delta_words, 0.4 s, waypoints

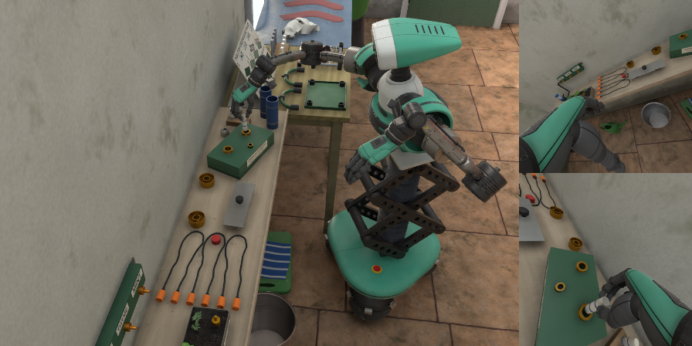R -85 1166 1660, 0 100 0, -92 0 -39, 13, tips 15 34 124, 23 61 125, 6 62 125, -10 41 61, -21 40 55. L 291 982 1104, 0 100 0, 98 0 20, 96, tips 15 12 123, 21 -106 124, 4 -106 125, -13 -107 122, -28 -104 102. Base. Camera 1316, -1 66 75, 100 2 0

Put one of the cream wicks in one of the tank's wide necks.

R right 3 down 2 away 2 tipleft 1 close 3t500502499i500499500m500499500r500499500l500500500 L right 0 B500500500
